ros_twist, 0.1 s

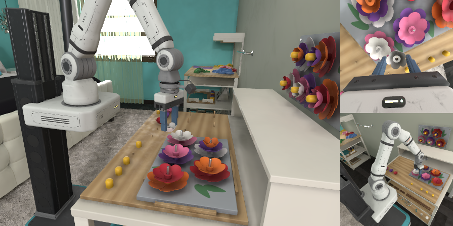R 533 -149 876, -1 1 -100, -44 -90 0, 53. Base. Camera 647 -823 1148, -16 94 -32, 99 17 1

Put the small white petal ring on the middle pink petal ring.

twist: {linear: {x: 0.086, y: -0.187, z: -0.010}, angular: {x: 0.00, y: 0.00, z: -0.34}}
gripper: {position: 0.045}
cmd_vel: {linear: {x: 0.000, y: 0.000}, angular: {z: 0.00}}
